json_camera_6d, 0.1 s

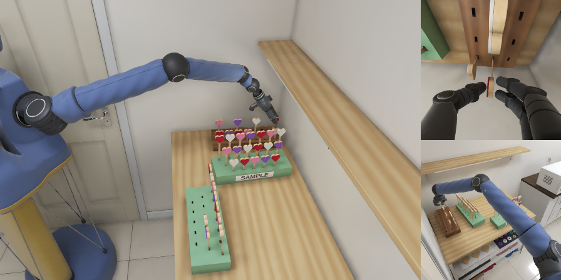R 368 -123 1727, 55 63 54, -9 -60 79, 18, tips 0 -21 176, 15 20 178, -15 20 178. Base. Camera 1119, 0 -79 -61
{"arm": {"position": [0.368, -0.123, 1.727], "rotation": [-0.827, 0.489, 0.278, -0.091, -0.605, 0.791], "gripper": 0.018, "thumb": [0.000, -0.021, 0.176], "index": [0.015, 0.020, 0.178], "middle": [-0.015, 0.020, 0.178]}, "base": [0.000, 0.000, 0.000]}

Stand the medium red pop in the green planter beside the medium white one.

{"arm": {"position": [0.367, -0.124, 1.727], "rotation": [-0.827, 0.488, 0.279, -0.091, -0.605, 0.791], "gripper": 0.010, "thumb": [0.000, -0.017, 0.176], "index": [0.015, 0.015, 0.178], "middle": [-0.015, 0.015, 0.178]}, "base": [0.000, 0.000, 0.000]}
